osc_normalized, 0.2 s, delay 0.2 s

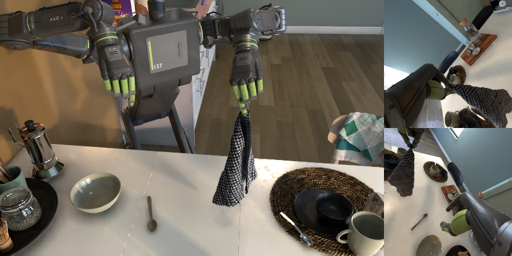R 449 -263 405, 1 -1 -100, 100 0 1, 17, tips 15 24 124, 15 70 125, 6 43 74, -10 40 66, -21 39 59. L 630 -16 391, 32 4 -95, -70 68 -21, 0, tips 15 -42 125, 16 -55 127, 6 -45 63, -10 -43 56, -22 -41 51. Camera 1182 -425 814, -74 35 -58, 45 89 -4

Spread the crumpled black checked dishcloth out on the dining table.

[0.000, 0.000, 0.000, 0.000, 0.000, 0.000, 0.63, 0.000, 0.000, 0.000, 0.000, 0.000, 0.000, 0.000, 0.000, 0.000, 0.000, 0.000, 0.000, 0.000, 0.000, 0.000, 0.000, 0.000, 0.000, 0.000, 0.000, 0.000, 1.00, 0.000, 0.000, 0.000, 0.000, 0.000, 0.000, 0.000, 0.000, 0.000, 0.000, 0.000, 0.000, 0.000, 0.000, 0.000]
